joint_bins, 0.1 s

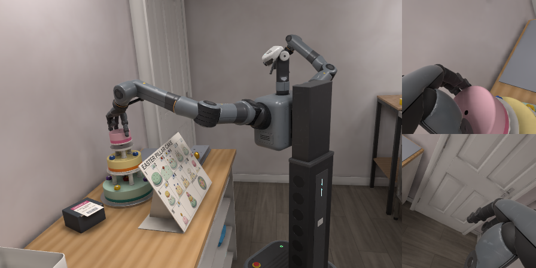R joints 119 111 -86 83 119 -92 -22, 462 -528 435, -1 0 -100, 90 43 -1, 71, tips 17 -13 122, 29 104 124, 6 43 75, -13 40 66. L joints 116 124 -102 82 106 -70 -14, 424 694 312, 2 2 -100, -99 -12 -2, 90, tips 17 6 124, 29 -101 125, 6 -100 125, -14 -43 57. Torso joints 617. Base. Camera -852 1237 671, 75 -59 -29, -64 -77 -8

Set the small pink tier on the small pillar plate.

128 128 128 128 128 128 128 186 128 128 128 128 128 128 128 128 128 128 128 128 128 128 128 128 128 128 128 200 128 128 128 128 128 128 128 128 128 128 128 128 128 128 128 128
